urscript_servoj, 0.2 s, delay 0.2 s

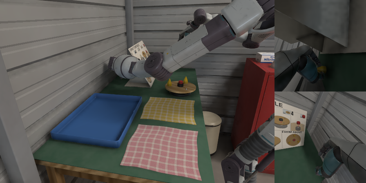R joints 64 45 -43 119 33 -98 60, 688 -213 1042, 0 0 -100, 97 -23 0, 45, tips 21 26 153, 30 91 154, 6 91 154. L joints 65 23 -33 46 103 -52 -126, 965 196 848, 70 -23 -68, 7 96 -25, 7, tips 21 -38 152, 24 -78 154, 9 -54 80. Torso joints 517. Base. Camera -224 1027 1290, 72 -58 -38, -64 -77 -3
servoj([1.1144, 0.7810, -0.7574, 2.0738, 0.5823, -1.7088, 1.0542]) # right
rq_move(159) # right
set_thumb([0.021, 0.026, 0.153]) # right
set_index([0.030, 0.091, 0.154]) # right
set_middle([0.006, 0.091, 0.154]) # right
servoj([1.1427, 0.3998, -0.5757, 0.8061, 1.8029, -0.9069, -2.2014]) # left
rq_move(239) # left
set_thumb([0.021, -0.038, 0.152]) # left
set_index([0.024, -0.078, 0.154]) # left
set_middle([0.009, -0.054, 0.080]) # left
set_torso([0.517])
set_base([0.000, 0.000, 0.0000])

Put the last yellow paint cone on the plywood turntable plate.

servoj([1.1164, 0.7810, -0.7562, 2.0743, 0.5831, -1.7099, 1.0538]) # right
rq_move(158) # right
servoj([1.0667, 0.5361, -0.5803, 1.0142, 1.8300, -0.9075, -2.1122]) # left
rq_move(255) # left
set_thumb([0.022, -0.045, 0.151]) # left
set_index([0.025, -0.070, 0.153]) # left
set_middle([0.009, -0.055, 0.079]) # left
